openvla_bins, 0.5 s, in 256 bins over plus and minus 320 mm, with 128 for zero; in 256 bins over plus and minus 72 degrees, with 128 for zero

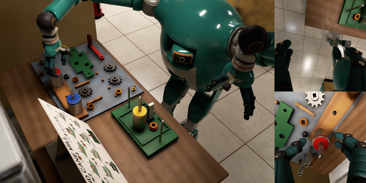R -350 -104 1174, -1 70 72, -36 67 -65, 66, tips 0 -42 145, 12 41 147, -12 41 147. L 289 29 838, -2 69 73, -70 -53 48, 126, tips 0 75 145, 12 -74 147, -12 -74 147. Base. Camera 928, 2 -69 -73

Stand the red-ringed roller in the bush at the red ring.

120 127 131 128 130 130 133 128 128 128 128 128 128 128 128 128 128 128 128 128 128 128 255 128 128 128 128 128 128 128 128 128 128 128 128
